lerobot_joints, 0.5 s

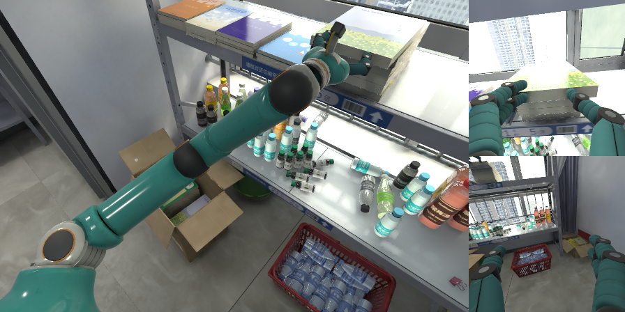R joints -12 15 56 138 120 -51 31, 331 -387 768, 91 41 -7, 40 -91 -8, 126, tips 0 -75 146, 12 74 147, -12 74 147. L joints 131 55 -32 64 2 -80 121, 779 393 1222, 82 57 -5, 56 -81 -15, 61, tips 0 40 145, 12 -38 146, -12 -38 146. Torso joints 230. Base. Camera 414 -69 1477, 15 65 -74, 97 -25 -2
{"right_j1.pos": -11.9, "right_j2.pos": 14.9, "right_j3.pos": 55.7, "right_j4.pos": 137.8, "right_j5.pos": 120.0, "right_j6.pos": -51.4, "right_j7.pos": 31.4, "right_grip.pos": 100, "right_thumb_x.pos": 0.0, "right_thumb_y.pos": -74.9, "right_thumb_z.pos": 145.6, "right_index_x.pos": 11.5, "right_index_y.pos": 73.7, "right_index_z.pos": 146.7, "right_middle_x.pos": -11.5, "right_middle_y.pos": 73.7, "right_middle_z.pos": 146.7, "left_j1.pos": 130.7, "left_j2.pos": 55.0, "left_j3.pos": -31.6, "left_j4.pos": 63.6, "left_j5.pos": 1.9, "left_j6.pos": -79.6, "left_j7.pos": 120.9, "left_grip.pos": 48, "left_thumb_x.pos": 0.0, "left_thumb_y.pos": 39.7, "left_thumb_z.pos": 145.2, "left_index_x.pos": 11.5, "left_index_y.pos": -38.2, "left_index_z.pos": 146.3, "left_middle_x.pos": -11.5, "left_middle_y.pos": -38.1, "left_middle_z.pos": 146.1, "t1.pos": 229.6, "forward.pos": 0.0, "left.pos": 0.0, "turn_left.pos": 0.0}

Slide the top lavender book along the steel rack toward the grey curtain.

{"right_j1.pos": -11.9, "right_j2.pos": 15.0, "right_j3.pos": 55.7, "right_j4.pos": 137.8, "right_j5.pos": 120.0, "right_j6.pos": -51.4, "right_j7.pos": 31.5, "right_grip.pos": 100, "right_thumb_x.pos": 0.0, "right_thumb_y.pos": -74.9, "right_thumb_z.pos": 145.6, "right_index_x.pos": 11.5, "right_index_y.pos": 73.7, "right_index_z.pos": 146.7, "right_middle_x.pos": -11.5, "right_middle_y.pos": 73.7, "right_middle_z.pos": 146.7, "left_j1.pos": 135.3, "left_j2.pos": 51.5, "left_j3.pos": -32.2, "left_j4.pos": 45.8, "left_j5.pos": 0.2, "left_j6.pos": -66.7, "left_j7.pos": 119.5, "left_grip.pos": 48, "left_thumb_x.pos": 0.0, "left_thumb_y.pos": 39.6, "left_thumb_z.pos": 145.3, "left_index_x.pos": 11.5, "left_index_y.pos": -37.9, "left_index_z.pos": 146.3, "left_middle_x.pos": -11.5, "left_middle_y.pos": -38.1, "left_middle_z.pos": 147.1, "t1.pos": 229.6, "forward.pos": 0.0, "left.pos": 0.1, "turn_left.pos": 0.0}
